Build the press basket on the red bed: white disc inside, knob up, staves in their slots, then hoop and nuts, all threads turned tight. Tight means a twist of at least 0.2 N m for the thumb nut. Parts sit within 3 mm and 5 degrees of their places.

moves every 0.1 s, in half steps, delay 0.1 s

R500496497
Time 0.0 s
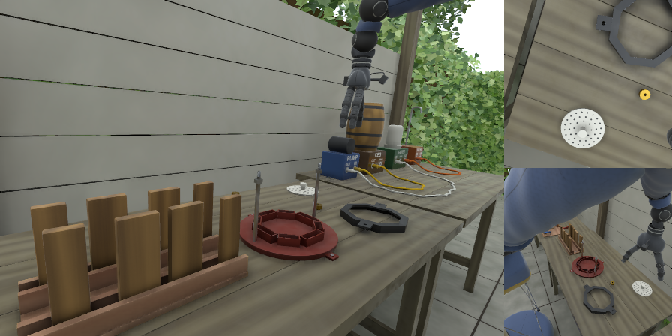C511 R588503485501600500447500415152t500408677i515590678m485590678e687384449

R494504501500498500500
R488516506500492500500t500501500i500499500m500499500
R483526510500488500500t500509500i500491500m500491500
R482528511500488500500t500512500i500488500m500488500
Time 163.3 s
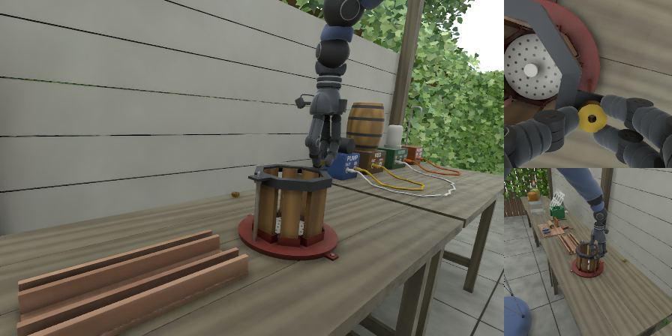C511 R546527424500600500577500564015t500481675i515521678m485516677e625374378

R497496500500598500500
R497496500500596500500
R498496499500598500500
R500496500500600500500
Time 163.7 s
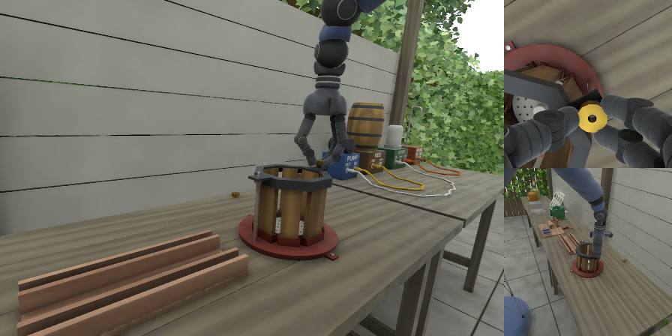C511 R546527424501600500600499493015t500481675i515521677m485516677e630381382

R500496500500598500500
R500496500500598500500
R502496501500596500500
R502496501500598500500
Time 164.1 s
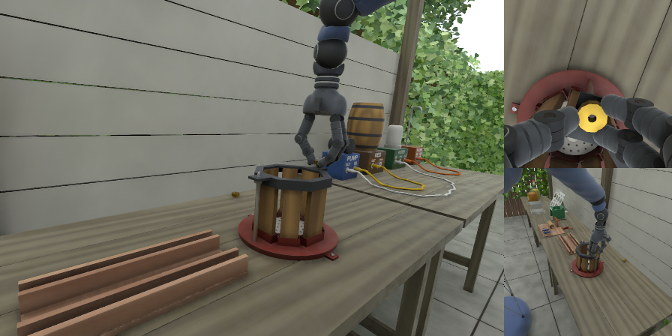C511 R546527425501600500568499427015t500481675i515521677m485516677e636389386

R503496500500598500500e514532515
R503496500500598500500
R503496500501598498500
R504494498501598498500
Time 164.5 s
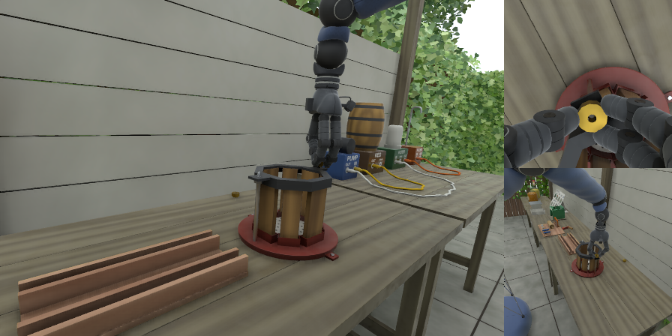C511 R546527426501600500499500400015t500481675i515521677m485516677e639396388

R504496498502596501500
R504496498502594501500
R504494498500594500500
R502496497500594500500
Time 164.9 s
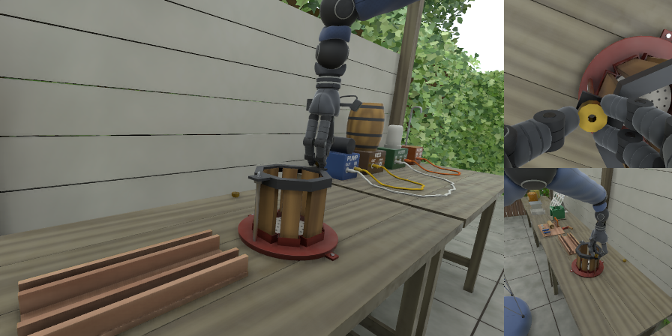C511 R547527426500600500432500427015t500481675i515521677m485516677e643402390

R502496497500592500500
R504496495500594500500
R504496495500594500500
R502496494500594500500
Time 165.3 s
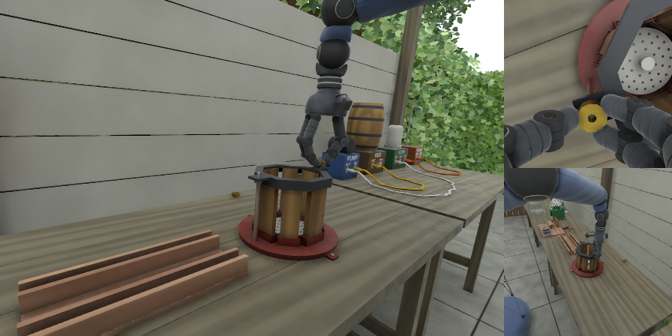C511 R547527425500600500401500490015t500481675i515521677m485516677e646408392

R501494496500594500500e502520507
R501494496500594500500
R499496494500594500500
R499496494500592500500t500519492i500484495m500488496
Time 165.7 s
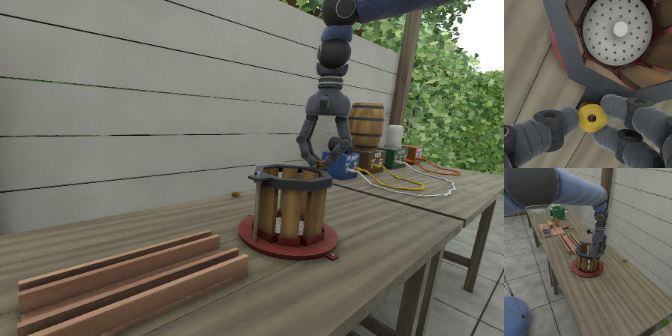C511 R548528425500600500419501558015t500481675i515521677m485516677e648412393

R499494494500594500500t500506498i500495499m500496499
R498496496500592500500t500499500i500501500m500501500
R500496497500562500500t500498500i500502500m500502500e496506505
R500496497500524500500t500498500i500504500m500503500e494486498
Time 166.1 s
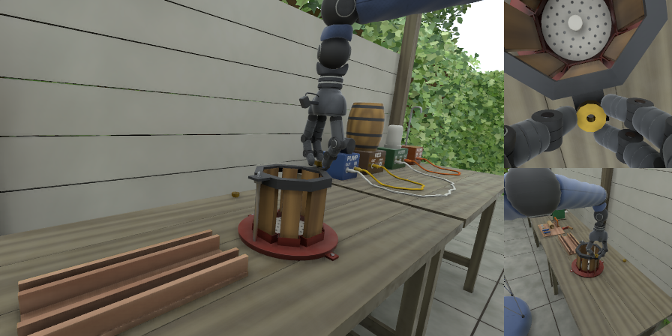C511 R547527424500600500468501595020t500478676i515522678m485518677e648415394

R501496496500486500500t500498500i500504500m500504500e486466492
R502496497500454500500t500498499
R503496500502440501500i500500499
R502496501502434501500i500499500
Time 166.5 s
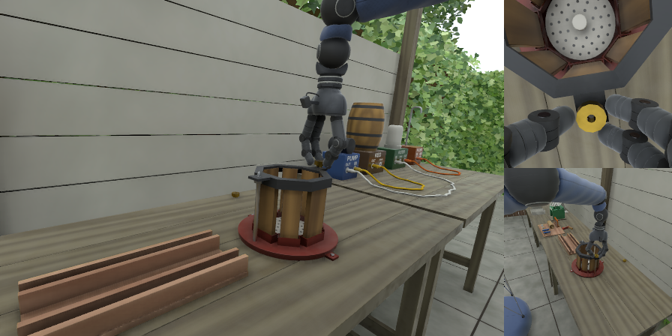C511 R547527424501600500444500583025t500476676i515525678m485521677e647409392

R502496501500420500500t500499500m500503500e488480496
R502496501500410500500t500498501i500501501m500504501
R500496500500406500500i500501500
R501496498500404500500t500498501
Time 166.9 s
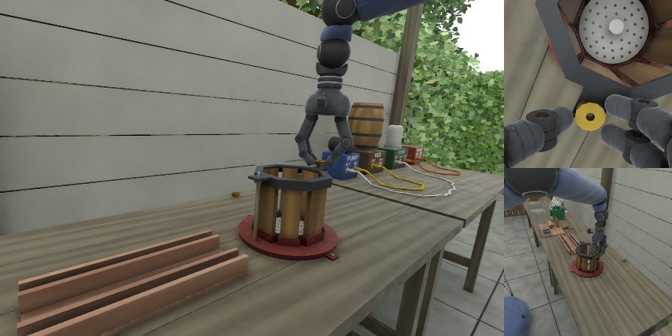C511 R547527425501600500405501531029t500474676i515525678m485525678e644404390

R500496500500406500500m500501500
R500496500500406500500
R498498499500406500500m500501500e482474494
R497498498500408500500
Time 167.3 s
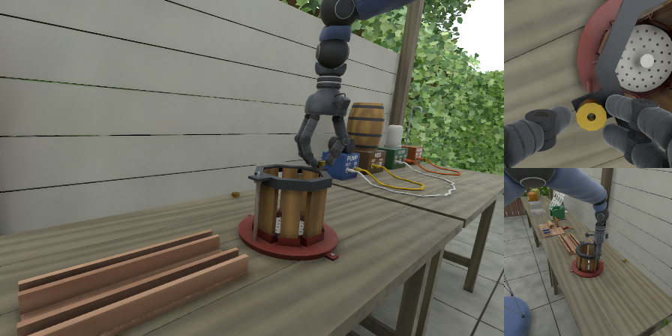C511 R547527426501600500408501460030t500473677i515526678m485525678e641398389

R497496498502408501500
R500496497502410501500
R500496497500414500500e492496501
R498496499500410500500
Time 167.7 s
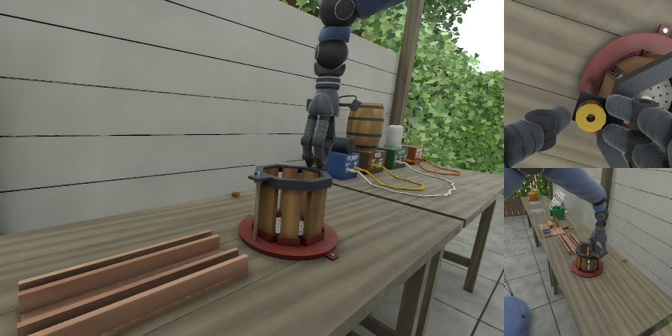C511 R546527426501600500456500410030t500473677i515526678m485526678e638393387

R497496498500406500500
R499496494500402500500
R498496493500400500500
R499496494500402500500
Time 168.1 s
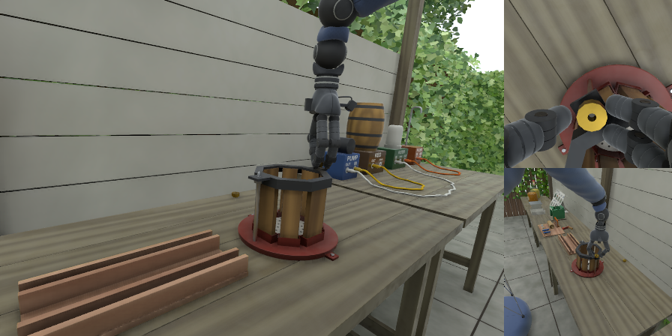C511 R546527425501600500528500404030t500473677i515526678m485526678e634387385

R499496494499404502500
R502496494499402502500
R504496495502402501500
R502496494502402501500e472470487
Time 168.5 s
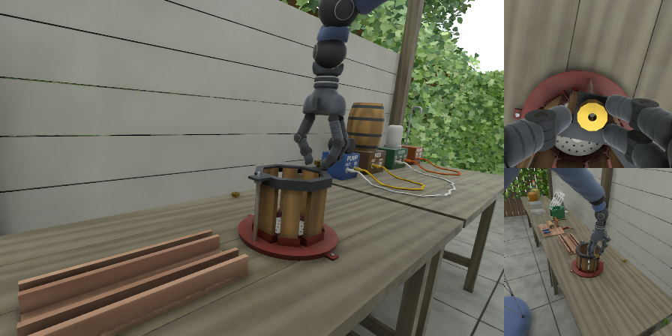C511 R546527425501600500586499449030t500473677i515526678m485526678e629380382

R502496494500402500500
R503496492500402500500
R504496495499404502500
R505496496500402500500
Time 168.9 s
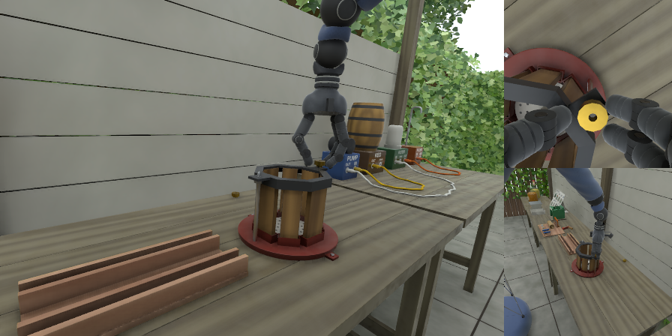C511 R546527424501600500597499523030t500473677i515526678m485526678e623373378

R505498496500402500500
R504496495500402500500
R502496497499404502500t500505500i500496500m500495500e464476485
R504496498499402502500
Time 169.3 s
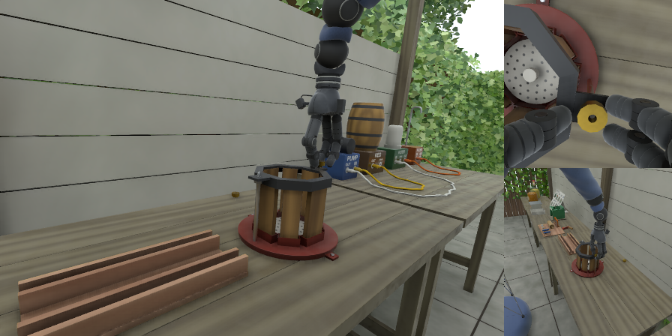C511 R546527424501600500555500583029t500474677i515525678m485525678e615366373

R506496499500410500500t500505500i500496500m500495500
R504496498502442501500t500505500i500501500m500495500
Rt500505500m500498500
Rt500504499i500496499m500496499
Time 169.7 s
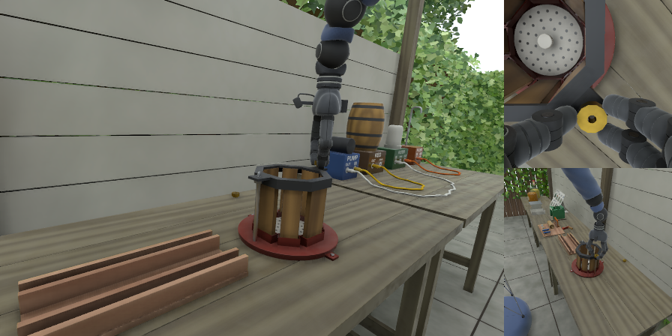C511 R547527424501600500514500599020t500480677i515524678m485520679e611363371

Rt500514494i500487496m500488495
R501498498500508500500t500524488i500479493m500480491
R500496497500542500500t500521490i500484494m500483493
R497496498500578500500t500518492i500486495m500486495
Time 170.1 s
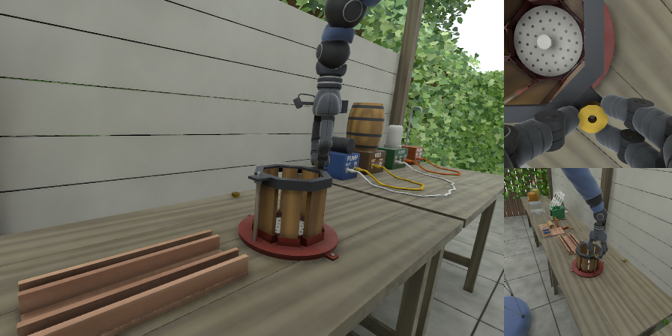C511 R547527424501600500528500596015t500482676i515521677m485518677e612364372

R498496499500596500500t500520490i500484494m500485494
R498494499500598500500t500523489i500482493m500483493
R498496499500598500500t500526487i500480492m500481492
R498496499500598500500
